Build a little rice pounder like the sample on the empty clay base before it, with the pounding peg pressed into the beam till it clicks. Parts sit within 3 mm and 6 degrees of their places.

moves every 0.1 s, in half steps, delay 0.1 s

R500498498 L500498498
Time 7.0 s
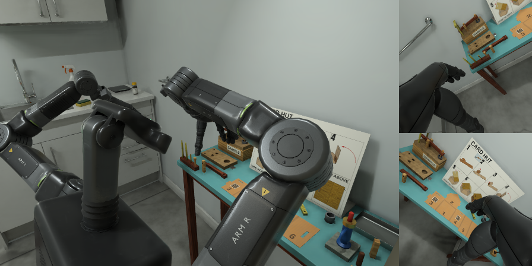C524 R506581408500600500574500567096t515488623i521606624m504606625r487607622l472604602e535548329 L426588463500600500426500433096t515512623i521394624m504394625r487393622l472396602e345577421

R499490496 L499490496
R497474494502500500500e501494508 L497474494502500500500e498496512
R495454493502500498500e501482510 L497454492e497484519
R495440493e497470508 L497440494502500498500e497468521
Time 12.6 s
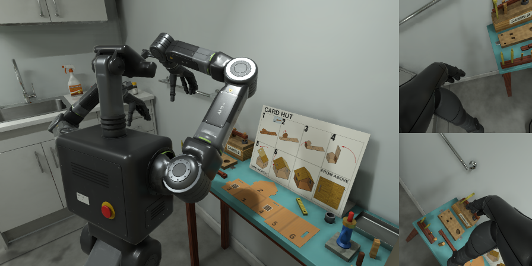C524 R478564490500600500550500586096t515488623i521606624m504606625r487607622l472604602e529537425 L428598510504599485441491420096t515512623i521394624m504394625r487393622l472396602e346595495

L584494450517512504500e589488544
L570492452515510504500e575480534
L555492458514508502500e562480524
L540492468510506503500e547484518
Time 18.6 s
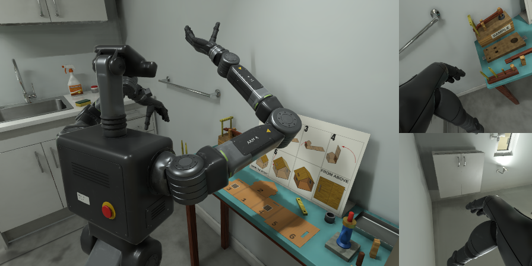C524 R507506514512428569404510527096t515488623i521606624m504606625r487607622l472604602e557573415 L448597498500600500433500426096t515512623i521394624m504394625r487393622l472396602e371590507

R543660518410482604500e520552471
R525668505409486598500e520546467
R506674487410488592500e516544469
R492670469413492583500
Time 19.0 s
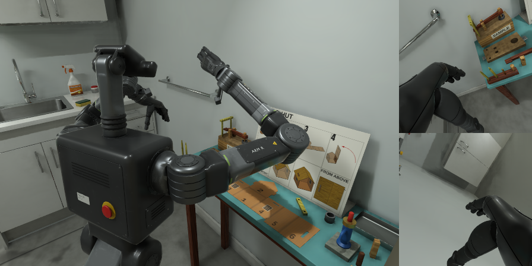C524 R515541518530499596413459527096t515488623i521606624m504606625r487607622l472604602e562584409 L448596498500600500433500426096t515512623i521394624m504394625r487393622l472396602e371589507

R481662454417496572500
R471652441420498564500
R468636432423500557500
R468616428430500548500
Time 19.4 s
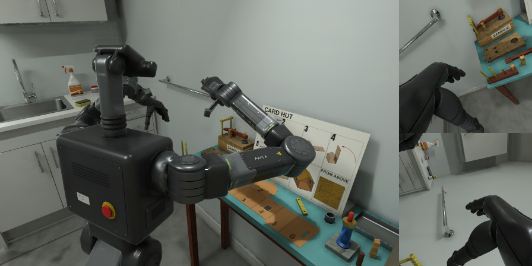C524 R511575508512561579437443553096t515488623i521606624m504606625r487607622l472604602e564591403 L448596498500600500433500426096t515512623i521394624m504394625r487393622l472396602e371589507

R470596430439502539500e505520481
R472580433448502530500e504520483
R473564439455502525500e502516488
R479548449464500519500e502510488
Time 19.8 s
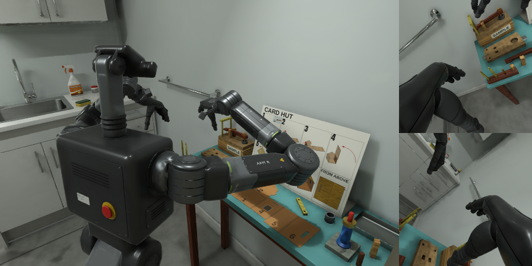C524 R504595494493587549451455574096t515488623i521606624m504606625r487607622l472604602e566595399 L448596498500600500433500426096t515512623i521394624m504394625r487393622l472396602e371590507

R486532462473500512500e503508492
R493518477485500506500
R496506488
hold
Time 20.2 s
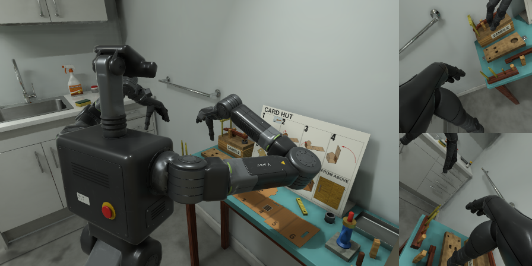C524 R501602487486593534455463581096t515488623i521606624m504606625r487607622l472604602e566597397 L448597498500600500433500426096t515512623i521394624m504394625r487393622l472396602e371590507

R498496498500500500500
hold
hold
hold
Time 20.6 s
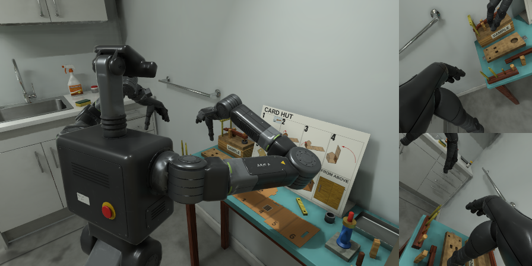C524 R501601487486593534455464581096t515488623i521606624m504606625r487607622l472604602e566597397 L448596498500600500433500426096t515512623i521394624m504394625r487393622l472396602e371590507

hold
R500498500
hold
hold
R498498498
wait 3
Li498500500m500512501r500507501l500501500
Li496500500m500543488r500533498l502518507
Li495500500m501558464r502561474l505549500
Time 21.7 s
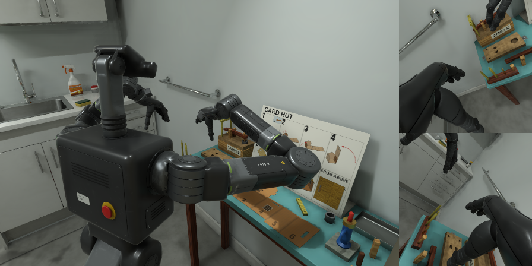C524 R501601487486593534455464581096t515488623i521606624m504606625r487607622l472604602e566597397 L448596498500600500433500426096t515512623i521394624m504397626r487395622l472396602e371590507

Lm502542455r502553453l507562474
Li498500500m502518467r504528453l505541454
Lr502506474l503514463
Lm500502493r500501492
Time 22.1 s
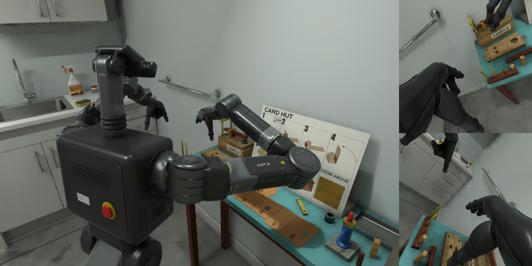C524 R501601487486593534455464581096t515488623i521606624m504606625r487607622l472604602e566597397 L448596498500600500433500426072t515512623i516396624m506455582r490459578l478462579e371590507

Lm500500495r500500495l501499493
Rm500499500 Lm500500497
Ri498500500m500488501r500494501l500499501 Lr500500498l500500498
Ri496500500m500457488r500467498l502482507 Lr500500499l500500499
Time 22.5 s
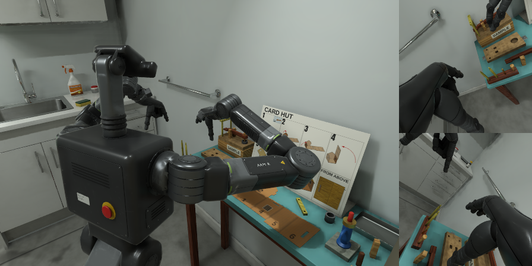C524 R501601487486593534455464581096t515488623i521606624m504606625r487607622l472604602e566597397 L448596498500600500433500426072t515512623i515394624m506456574r490460567l479461560e371590507

Ri495500500m501443464r502439474l505451500
Rm502458455r502446453l507438474
Ri498500500m502482467r504472453l505458452
R500498498m501496487r502494475l503486463
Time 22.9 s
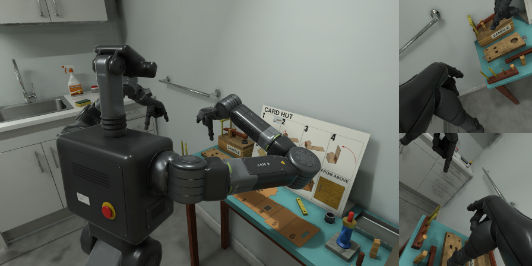C524 R501601487486593534455464581073t515488623i516604624m505548592r489546596l476552600e566597397 L448596498500600500433500426072t515512623i515394624m506457574r490460566l479461560e371590507

Rm500498493r500499492l500502483
Rr500500495l501501494
R500502498498500500500t500505501i500495501m500500497r500501495 L502500502500502500500
R498512498496500499500t500510502i500490502 L506504511500504500500e492500497
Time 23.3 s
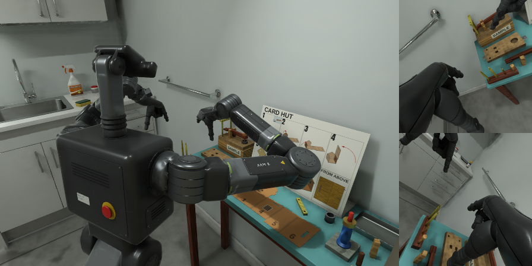C524 R501601487486593534455464581072t515488623i515606624m506543575r490540569l479539562e566597397 L448596498500600500433500426072t515512623i515394624m506457574r490460566l479461559e371590507

R496532501489498495500t500512501i500488501r500500499 L514514526500510500500e481500495
R492556503482498490500t500513500i500487500 L525526547500516500500e481508495
R490580503474496488500t500510500i500489500 L536538570500522500500e489524495
R487600506468496486500t500511500i500488500 L547548590500526500500e502534498
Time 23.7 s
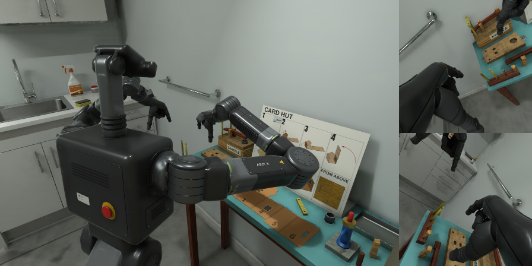C524 R501608487489595528453470583051t515501625i515591625m506544575r490540566l479539560e565598399 L451599503500600500429500430072t515512623i515394624m506457574r490460566l479461559e368590506

R489608506466496487500t500512500i500488500 L553554600500530498500e518546499
R488606504470498486500t500511500i500488500 L557560605502534498500
R492584501478498489500t500509500i500490500 L560558607502534498500
R494552501487498494500t500509500i500495500 L558558607502534498500
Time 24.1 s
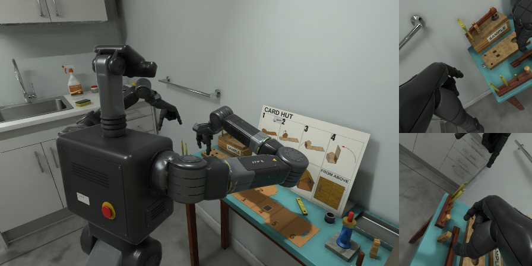C524 R499628487497600506449493586029t515515625i515576625m506544575r490540566l479539560e562602406 L461610522499600499416499445072t515512623i515394624m506457574r490460566l479461559e371598506

R498526498t500501499i500496499 L557556603502532498500
R500510498t501515496i502482495m500500498r500500498l500501498 L557558603502532498500
Rt500502500i500499500m500500499r499500500l500501500 L554554595502530500500
R500498498500500500500t501513498i501490498m500500499r500500499l500500499 L549548588502528500500
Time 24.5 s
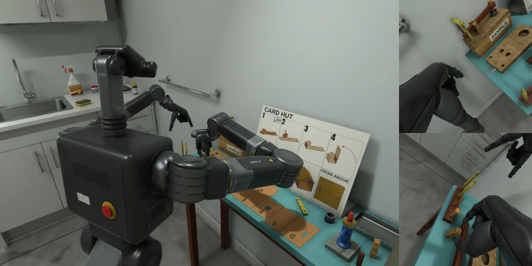C524 R498636488500600500448500586015t515524624i516565624m506544574r490540566l479539559e560604408 L472621543500600499406499465072t515512623i515394624m506457574r490460566l479461559e383602508

Rt499496501i498509502m500500501r500500501l500500501 L540534567504522499500
Rt499496501 L527522545504516497500
L516512524
hold
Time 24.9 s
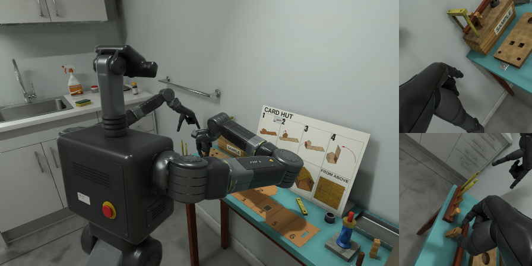C524 R498636488500600500448500586013t515527624i515567625m506544574r490540566l479539559e560604408 L480630557499600500402499480072t515512623i515394624m506457574r490460566l479461559e398601508

hold
L500496498500500500500
hold
hold
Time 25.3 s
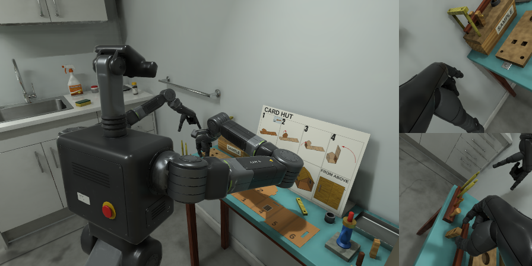C524 R498636487500600500448500586017t515525624i515569625m506544574r490540566l479539559e560604408 L481630559500600500402500481072t515512623i515394624m506457574r490460566l479461559e400601508

R500504498
R500510498
R500520498
R498524500
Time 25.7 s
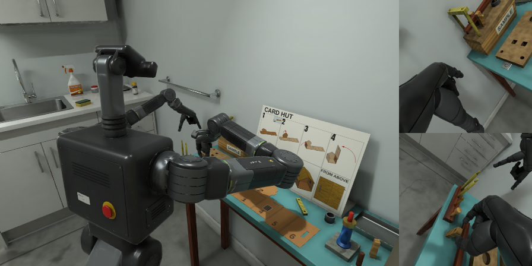C524 R498637488500600500448500586017t515525624i515569625m506544574r490540566l479539559e560604408 L481630559500600500402500481072t515512623i515394624m506457574r490460566l479461559e400601508

R498524500
R498516500
hold
hold
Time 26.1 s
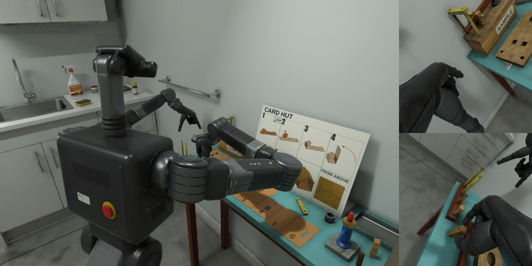C524 R498642488500600500448500586017t515525624i515569625m506544574r490540566l479539559e559607408 L481630559500600500402500481072t515512623i515394624m506457574r490460566l479461559e400601508

hold
Rt500503500i500498500
Rt500506500i500496500
Ri500496500
Rt500505500i500496500
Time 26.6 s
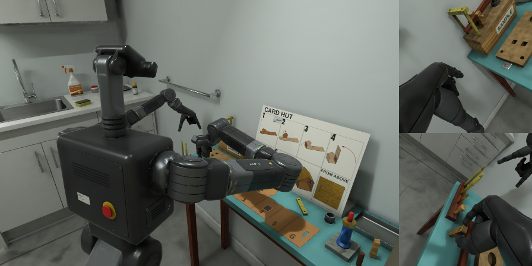C524 R498642488500600500448500586012t515529624i515567625m506544574r490540566l479539559e559607408 L481630559500600500402500481072t515512623i515394624m506457574r490460566l479461559e400601508

Rt500504500i500496500
Rt500504500i500495500
Rt500504500i500495500
Rt500504500i501495500
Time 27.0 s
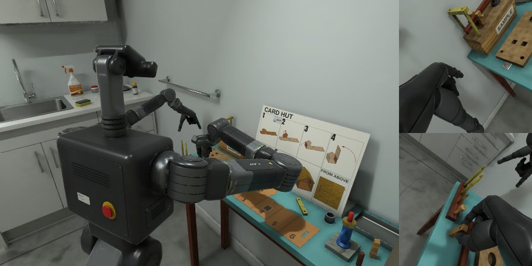C524 R498642488500600500448500586004t515534624i515562625m506544574r490540566l479539559e559607408 L481630559500600500402500481072t515512623i515394624m506457574r490460566l479461559e400601508

Rt500501500i500499500
Rt501505498i501495498m500500499r500500499l500500499
Rt501507497i501493497m500500497r500500497l500500497
R500492498l501500497
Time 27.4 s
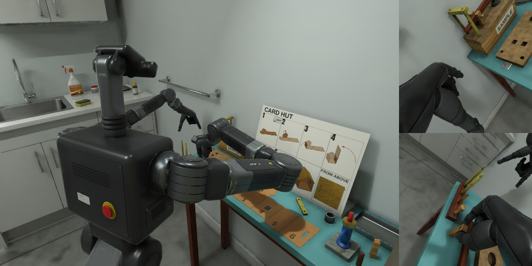C524 R498642488500600500448500586002t515535624i516560625m506544574r490540566l478539559e559607408 L481630559500600500402500481072t515512623i515394624m506457574r490460566l479461559e400601508

R500486502500500498500t501508498i501493498m500500497r500500497
R507474521499498494500m500500497r500500497l501501498
R514468544499498490500m500500497l500500498
R525466575498496486500t500507498m500500497r500500497l500500498
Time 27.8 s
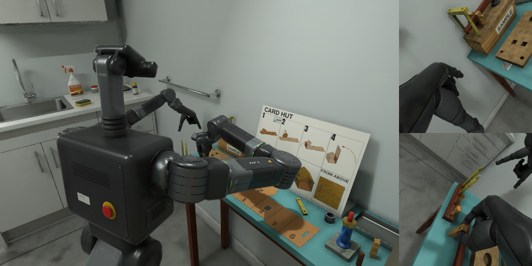C524 R499639491502600500448502585002t515535624i516560625m506544570r490540562l479540555e559606409 L481630559500600500402500481072t515512623i515394624m506457574r490460566l479461559e400601508

R534470596497494482500m500500497l500500498e460458576
R542476609495492478500
R543482607497492478500t501507498m500500497r500501498l500501499
R539494591497494480500
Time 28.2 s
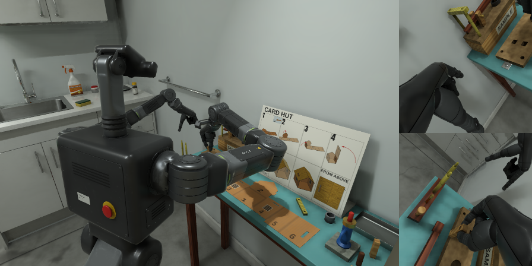C524 R507634510514599497445511583002t515535624i516560625m506544566r490540559l479540553e552598423 L481630559500600500402500481072t515512623i515394624m506457574r490460566l479461559e400601508

R534504572500496484500
R525508545500498488500r500502499l500501499
R516508524501498494500
hold
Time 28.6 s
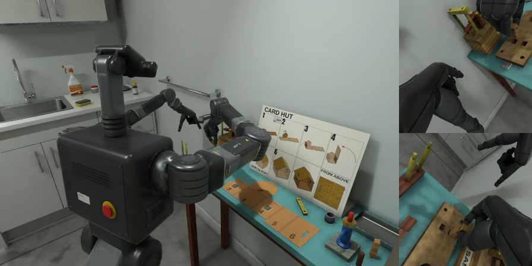C524 R513635523523597496444517581002t515535624i516560625m506544565r490542557l478541552e542594433 L481630559500600500402500481072t515512623i515394624m506457574r490460566l479461559e400601508

R502502500
hold
hold
R501500496502500500500
R501502496504500501500
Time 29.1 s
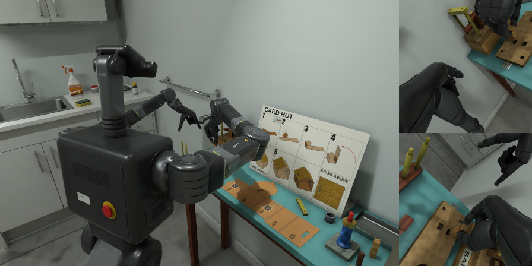C524 R513635523524597496444517581002t515535624i516560625m506544565r490542557l478542552e541595434 L481630559500600500402500481072t515512623i515394624m506457574r490460566l479461559e400601508

R503506495
R503508495505500503500
R499506496
R497504496
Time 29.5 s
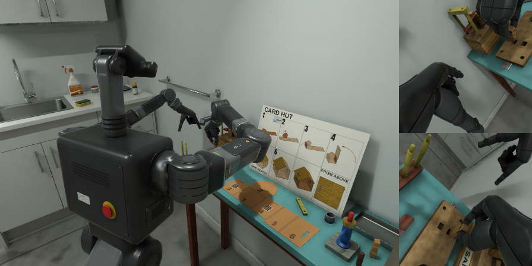C524 R514637523523597498444515581002t515535624i516560625m506544565r490542557l478542552e543596433 L481630559500600500402500481072t515512623i515394624m506457574r490460566l479461559e400601508

R496502499
R496502499
R496500499
R496500499502502502500
